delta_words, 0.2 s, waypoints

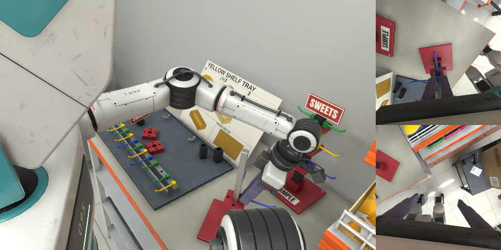R 72 487 143, 0 100 0, -1 0 -100, 128. L 184 606 522, -32 94 13, -39 0 -92, 13. Base. Camera 763, 2 58 82, 100 -4 0

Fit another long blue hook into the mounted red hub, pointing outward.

R away 1 tipaway 0 L right 2 down 8 tipright 1 open 17 B500500500
